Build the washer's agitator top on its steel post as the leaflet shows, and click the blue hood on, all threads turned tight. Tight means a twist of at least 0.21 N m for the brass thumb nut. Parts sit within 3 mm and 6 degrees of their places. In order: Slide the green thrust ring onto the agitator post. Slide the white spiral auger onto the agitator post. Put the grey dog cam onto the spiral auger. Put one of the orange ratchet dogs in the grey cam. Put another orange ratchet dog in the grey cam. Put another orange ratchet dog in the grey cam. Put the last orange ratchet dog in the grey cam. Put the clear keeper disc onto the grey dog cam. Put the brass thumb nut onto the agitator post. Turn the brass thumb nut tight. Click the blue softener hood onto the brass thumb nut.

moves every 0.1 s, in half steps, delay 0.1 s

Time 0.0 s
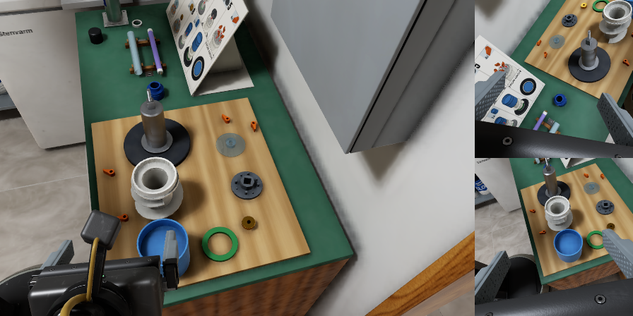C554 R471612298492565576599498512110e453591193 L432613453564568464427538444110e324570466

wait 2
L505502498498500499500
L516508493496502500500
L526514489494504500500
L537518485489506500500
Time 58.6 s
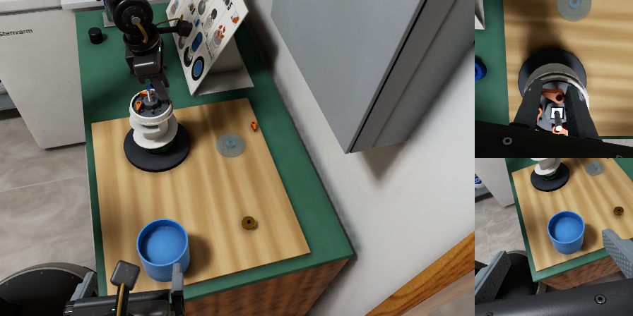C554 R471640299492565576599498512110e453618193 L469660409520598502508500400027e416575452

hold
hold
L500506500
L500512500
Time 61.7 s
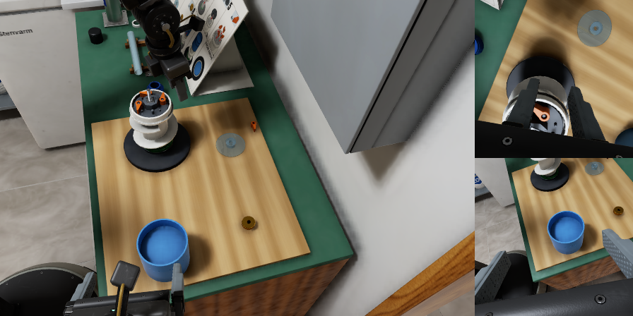C554 R471640298492565576599498512110e453618193 L478663412512599508555500417037e424576445

L537524511496434505500e537524474
L537524509494434504500
L537526509494434504500
L537528509492432503500e528516473
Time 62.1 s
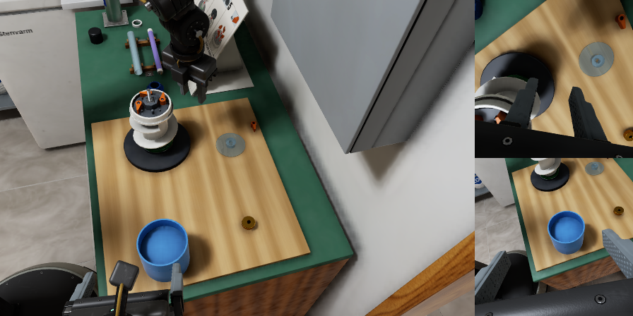C554 R471640298492565576599498512110e453618193 L486668414504600507589500454038e432580440

L538526507493434501500e526514474
L540524508494434500503e523524481
L538526507492434499500e523534486
L540526508492434499500
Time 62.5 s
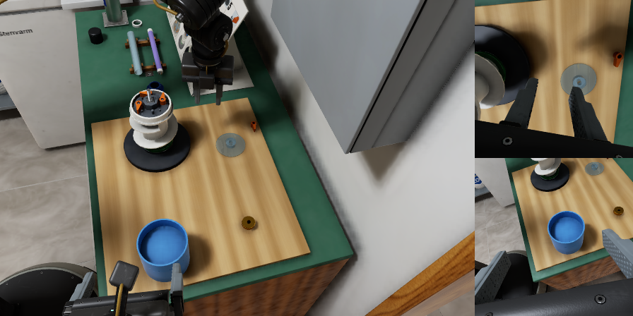C554 R471640298492564576599498512110e453618193 L494674416500600503600500502041e439585435

L540526508493432497500
L539528510493432495500
L540526508493434495500
L540528508493434495500
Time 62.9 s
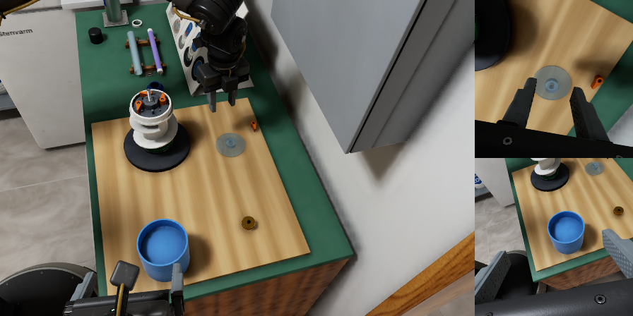C554 R471640298492565576599498512110e453618193 L503680418502600497586500551041e443593432

L540528508494434493500
L539528510495434491500
L541528510495434491500
L541528510497434490500
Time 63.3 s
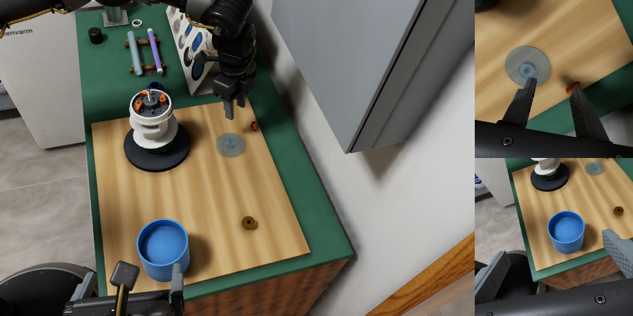C554 R471640298492565576599498512110e453618193 L511686420508600495551500586041e446602430

L541528510497434490500
L539530510499434491500
L533530509499440491500
L527528507501448492500
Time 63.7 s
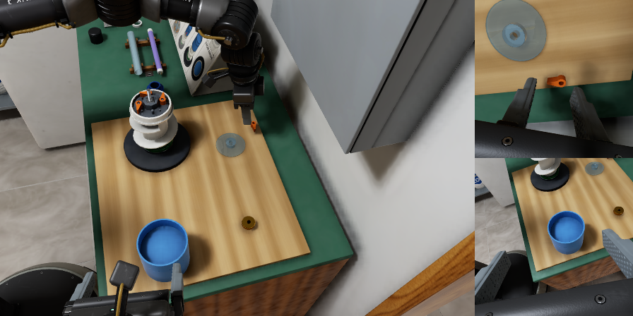C554 R471640298492565576599498512110e453618193 L520692422516599500504500600041e449610426

L518526508500462494500
L509522504500476496500
L503514503501488498500
hold
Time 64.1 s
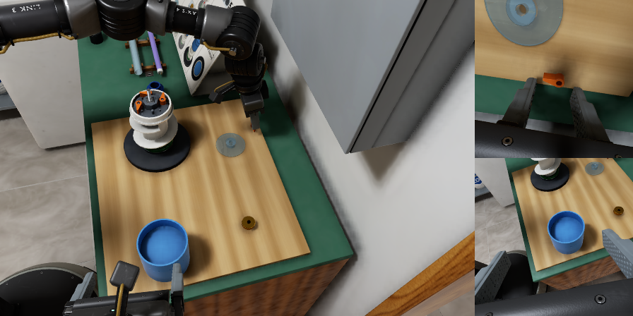C554 R471640298492565576599498512110e453618193 L523697423519598504479500598041e451615422

hold
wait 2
L500510500
L500522500e504506495
L501526498
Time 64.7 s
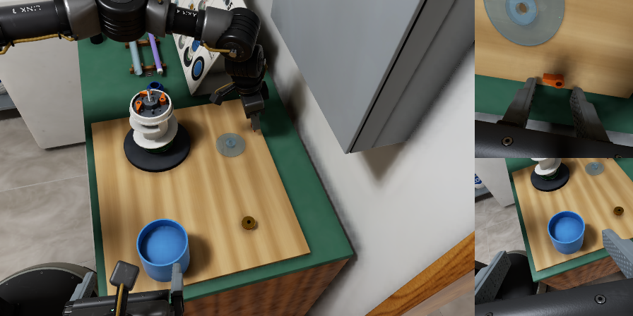C554 R471640298492564576599498512110e453618193 L523698423519598505478500598041e451616421

L501522498
L500514500
hold
hold
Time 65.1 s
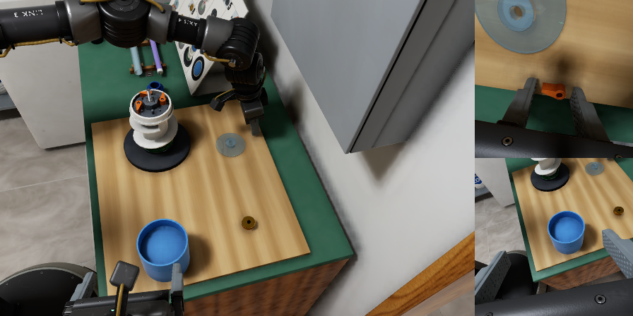C554 R471640298492564576599498512110e453618192 L524703423519598505478500598041e451618420

L500498500500500500460
hold
hold
hold
hold
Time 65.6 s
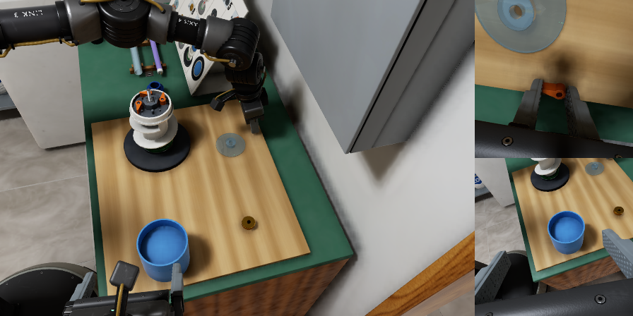C554 R471640298492564576599498512110e453618192 L524703423519598505478500598028e451618420

hold
L498478499500504500500
L498456499500510500500
L494452498500530500500
L490458494500550500500
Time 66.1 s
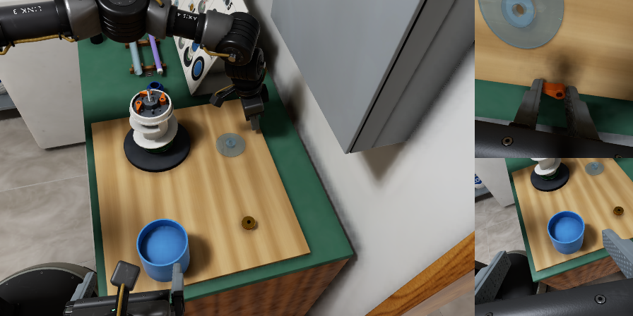C554 R471640298492564576599498512110e453618193 L524698423519598504482500598027e451615422

L482464491499562502500
L479466487499566502500
L477466486500568500500
L473468487500568500500
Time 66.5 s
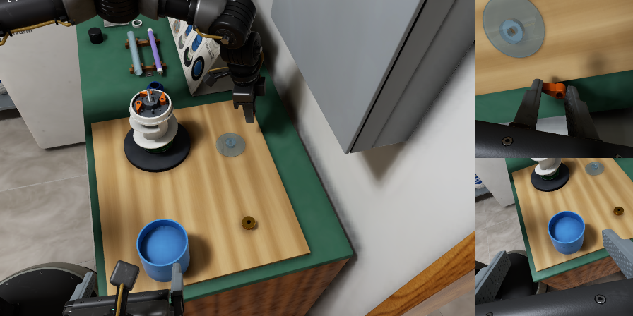C554 R471640298492564576599498512110e453618192 L520690421519598496525499597027e447608428

L472468484499570502500e488462514
L471470486499568502500e491462507
L471470486499566502500e491466505
L469472485500568500500e492466503
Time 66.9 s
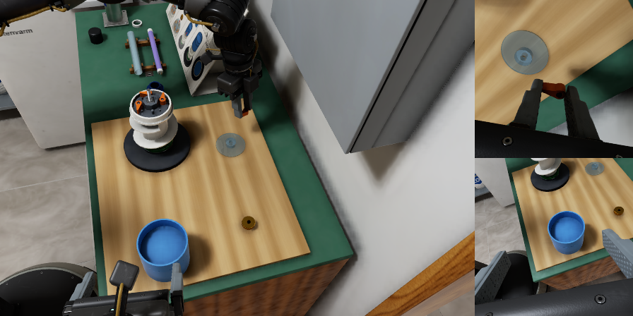C554 R471640298492564576599498512110e453618193 L514683417513598486573500568027e444599432

L469472485500568500500
L469472487499568502500
L467472486499568502500
L467474486500568500500
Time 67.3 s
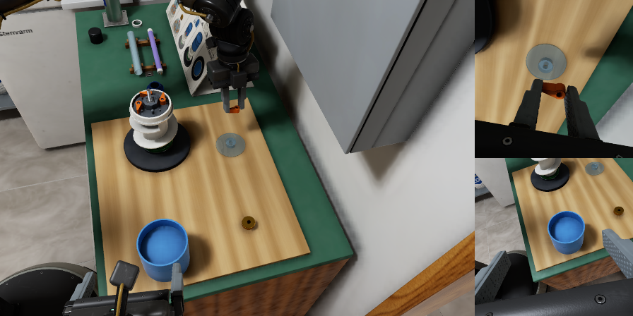C554 R471640298492564576599498512110e453618193 L508677415506598481596500529027e443594432

L466474488500568500500
L466472488500568500500e501474487
L467472486500568500500
L466474488501568503500
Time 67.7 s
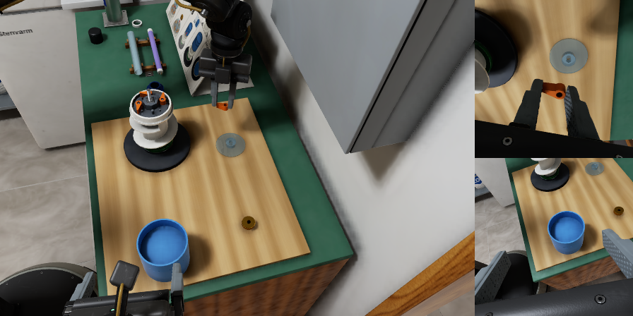C554 R471640298492564576599498512110e453618193 L501671412496598481598499479027e442587431

L468474489502568501500
L466474488500568500500
L466474488499568502500e495472485
L467474491499570502500
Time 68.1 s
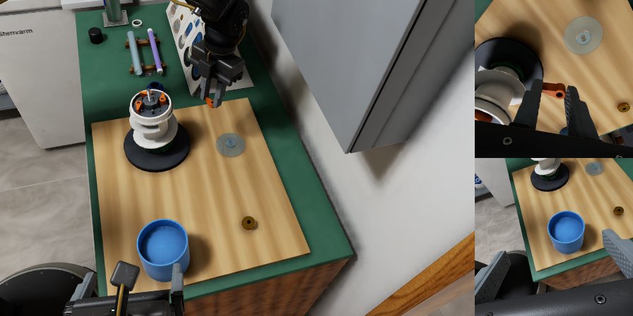C554 R471640298492564576599498512110e453618193 L494666409487598486575500434027e441579427

L468476489500568500500
L468476489500568500500
L468474489500568500500
L467474491499568502500
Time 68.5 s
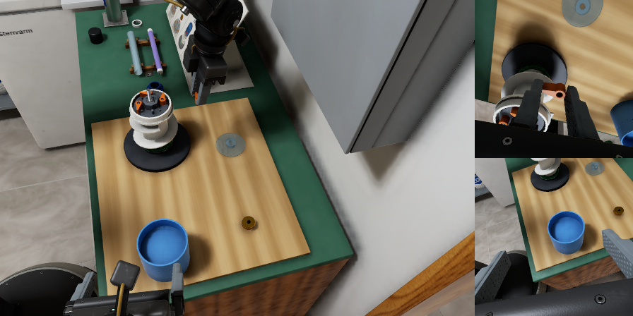C554 R471640298492564576599498512110e453618193 L487661407482598494532500405027e439572424

L467478491501568503500e487472490
L468478489500568500500e485472494
L470478490500568500500e481468494
L468478489500568500500e480464492
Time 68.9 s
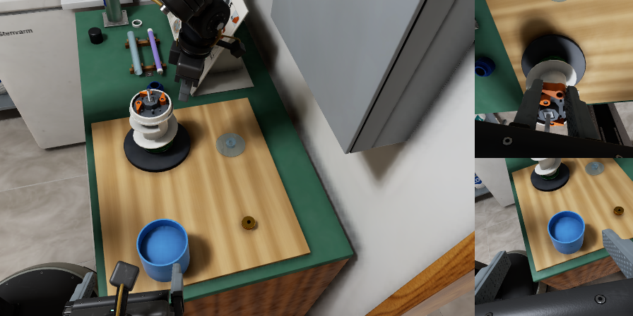C554 R471640298492564576599498512110e453618193 L480656405481598504482500402027e436565422

L466480488500568500500
L466484488499566502500e480474502
L467488486499568502500e483484510
L467492486500568500500e481484509
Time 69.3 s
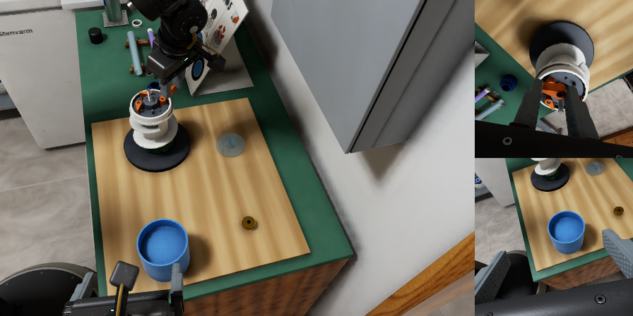C554 R471640298492564576599498512110e453618193 L473651402485598513436500423027e432558421

L468502489500568500500
L470512488500566500500
L480520490500560500500e500512515
L491528496499554502500e509524519
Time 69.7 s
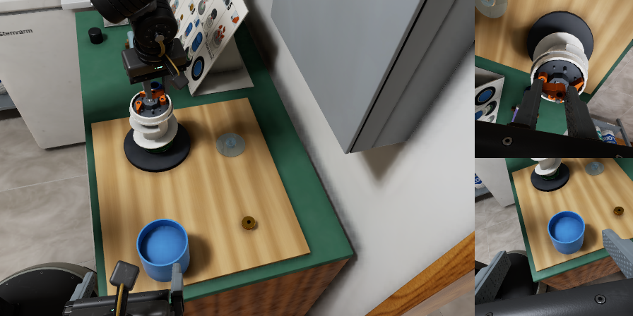C554 R471640298492564576599498512110e453618193 L466652399494598519406501465027e428555423

L498536499499536502500e512526513
L500536500500516500500e513520505
L498522499500506500500
hold
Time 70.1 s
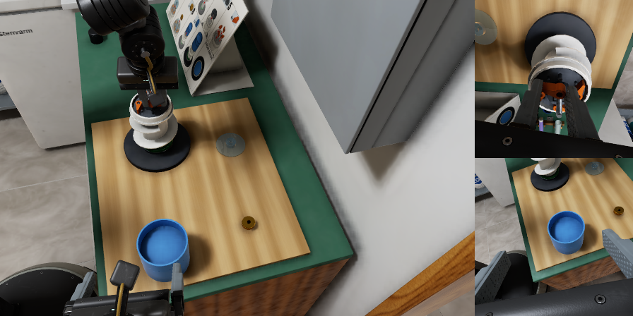C554 R471640299492565576599498512110e453618193 L465659399498598520400500492027e430560426

hold
hold
L502506501
L502510501500498500500
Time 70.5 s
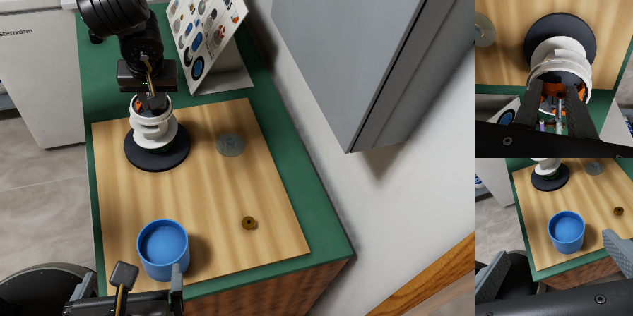C554 R471640298492564576599498512110e453618193 L464660399498598520400500493027e431561426

L500512500
L498510499
L498508499
L500508500
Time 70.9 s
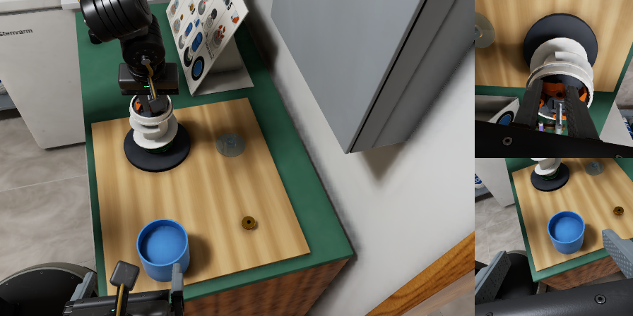C554 R471640298492564576599498512110e453618193 L465662399498598520400500492027e432562426

hold
hold
hold
hold
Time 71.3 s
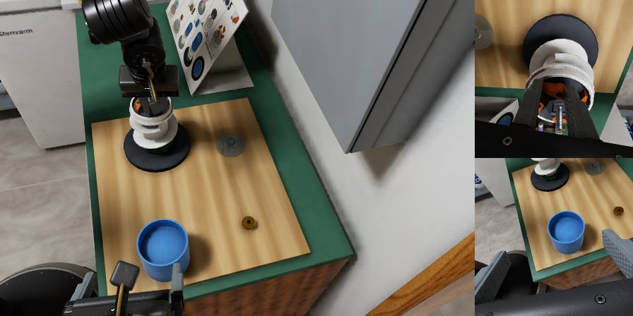C554 R471640298492564576599498512110e453618193 L465663399498598520400500492027e432563426

L500504500
L500508500
L500510500
L500508500500500500510
L498504499500500500508
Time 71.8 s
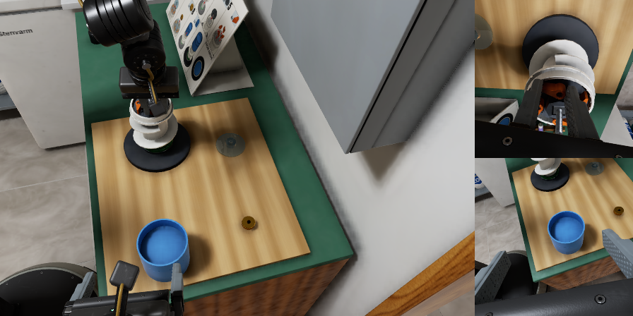C554 R471640298492564576599498512110e453618193 L465664399498598520400500492027e433564426

hold
hold
hold
hold
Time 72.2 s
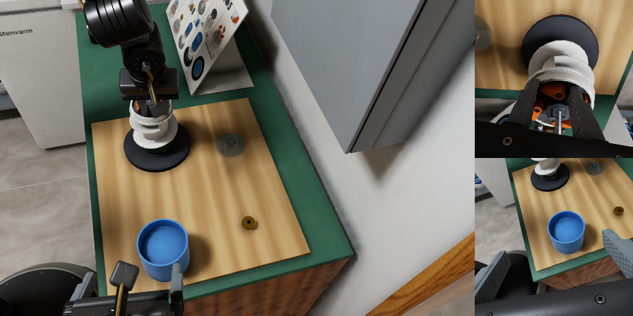C554 R471640298492564576599498512110e453618193 L465665399498598520400500492035e433564426

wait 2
L500474500500498500500
L502450501498494499500
L503436497490478498500
L506436496482460497503
